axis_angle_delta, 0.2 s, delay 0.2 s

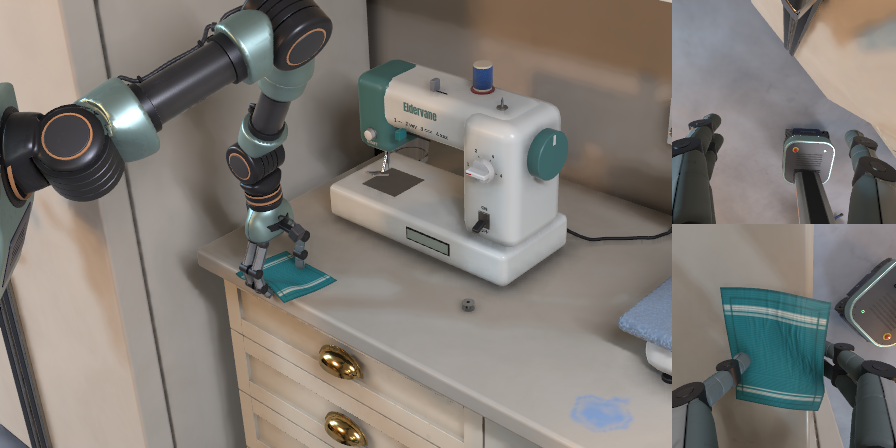R 405 -443 11, 8 -8 -99, -70 71 -11, 68, tips 0 -45 145, 12 40 146, -12 41 147. L 656 237 24, 0 0 -100, 0 -100 0, 126, tips 0 75 145, 12 -74 147, -12 -74 147. Camera -1183 -598 1015, 87 3 -50, 0 -100 -7

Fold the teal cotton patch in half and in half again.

right position: -0.1 0.1 -0.1; rotation: 0.41 0.91 0.04 0.3; gripper: 5.9; thumb: 0.0 0.5 0.0; index: 0.0 -0.5 0.0; middle: 0.0 -0.5 0.0
left position: 0.0 0.0 0.0; rotation: -0.78 -0.63 -0.09 0.1
